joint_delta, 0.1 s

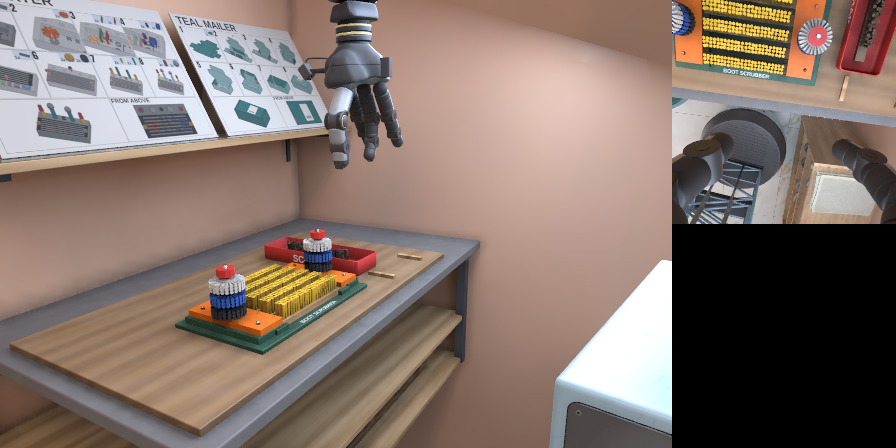R joints 15 15 5 106 -2 60 66, 636 -103 287, -1 0 -100, 26 -97 0, 89, tips 0 -57 176, 30 123 159, 0 55 178, -30 121 160. Torso joints 496. Camera 67 575 376, 66 -72 -24, -74 -67 -2

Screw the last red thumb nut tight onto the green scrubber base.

done
